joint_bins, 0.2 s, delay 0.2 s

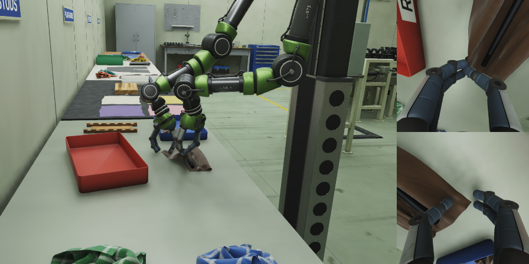R joints -13 25 38 25 -94 36, 501 -76 840, 3 0 -100, 88 -48 3, 38, tips 0 -28 146, 12 27 147, -12 27 147. L joints -17 2 82 14 -103 31, 453 98 890, 29 4 -96, -93 -24 -29, 0, tips 0 8 144, 12 0 145, -12 -1 146. Torso joints 830. Base. Camera 668 1257 1316, -22 -93 -29, -98 21 4

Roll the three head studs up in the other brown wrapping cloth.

128 130 122 128 131 127 76 128 128 128 128 128 128 128 128 128 128 128 128 128 128 128 1 128 128 128 128 128 128 128 128 128 128 128 128 128
